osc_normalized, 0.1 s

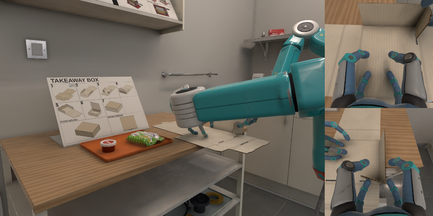R 484 -106 72, 71 3 -70, -47 -73 -50, 60, tips 0 -37 123, 37 0 123, 0 36 123, -37 0 124. L 577 28 31, 4 -65 -76, -68 -58 45, 60, tips 0 37 123, 36 0 123, 0 -36 123, -36 0 123. Base. Camera -19 758 275, 76 -63 -16, -64 -77 0

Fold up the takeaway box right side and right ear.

[0.005, -0.001, -0.003, 0.000, 0.000, 0.000, 0.05, 0.000, 0.000, 0.000, 0.000, 0.000, 0.000, 0.000, 0.000, 0.000, 0.006, 0.000, 0.002, 0.000, 0.000, 0.000, 0.000, 0.000, 0.000, -0.23, 0.000, 0.000, 0.000, 0.000, 0.000, 0.000, 0.000, 0.000, 0.000, 0.000, 0.000, 0.000, 0.000, 0.000, 0.000]
